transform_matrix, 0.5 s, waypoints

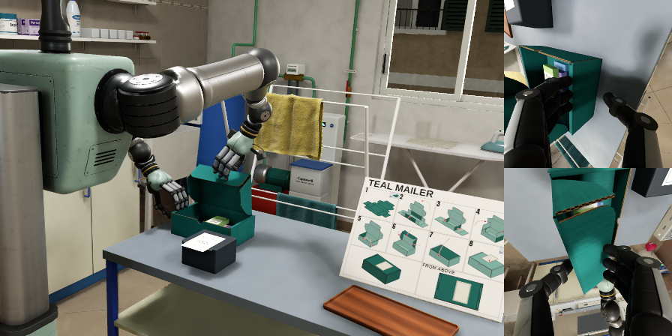R 665 -70 217, -9 42 -90, -99 4 12, 44, tips 0 -32 145, 23 31 146, 0 30 146, -23 31 147. L 611 100 67, -1 -65 -76, 2 76 -65, 46, tips 0 33 145, 23 -31 147, 0 -31 147, -23 -31 146. Base. Camera -708 -869 639, 86 44 -25, 47 -88 5
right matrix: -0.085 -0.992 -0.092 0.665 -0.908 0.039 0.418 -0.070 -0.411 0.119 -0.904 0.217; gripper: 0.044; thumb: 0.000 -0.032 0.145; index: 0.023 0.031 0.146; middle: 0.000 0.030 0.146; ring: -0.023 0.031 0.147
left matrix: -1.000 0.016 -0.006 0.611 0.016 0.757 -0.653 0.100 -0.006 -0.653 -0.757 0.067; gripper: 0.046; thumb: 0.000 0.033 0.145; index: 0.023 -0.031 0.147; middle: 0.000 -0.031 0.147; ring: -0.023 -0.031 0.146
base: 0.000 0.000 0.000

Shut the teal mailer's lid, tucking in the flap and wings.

right matrix: -0.025 -0.997 0.070 0.608 -0.965 0.042 0.257 -0.067 -0.260 -0.062 -0.964 0.177; gripper: 0.045; thumb: 0.000 -0.033 0.145; index: 0.023 0.031 0.147; middle: 0.000 0.031 0.147
left matrix: -1.000 0.009 -0.014 0.607 0.015 0.784 -0.621 0.102 0.006 -0.621 -0.784 0.050; gripper: 0.031; thumb: 0.000 0.032 0.145; index: 0.023 -0.021 0.146; middle: 0.000 -0.020 0.145; ring: -0.023 -0.022 0.146
